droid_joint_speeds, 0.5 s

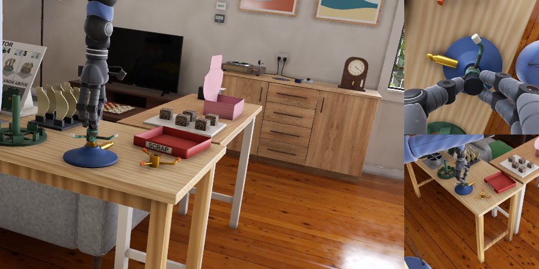R joints 11 102 -40 120 -59 -4 -19, 425 -666 121, 0 0 -100, -67 74 0, 21, tips 0 -22 176, 15 22 178, -15 21 177. Torso joints 805. Base. Camera -625 -103 431, 70 -67 -26, -66 -74 12

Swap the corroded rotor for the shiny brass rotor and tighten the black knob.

[-0.10, 0.02, 0.07, 0.01, 0.04, 0.01, -1.76, 0.96, 0.000, 0.000, 0.000, 0.000, 0.000, 0.000, 0.000, 0.000, 0.000, 0.000, 0.000, 0.000, 0.000]
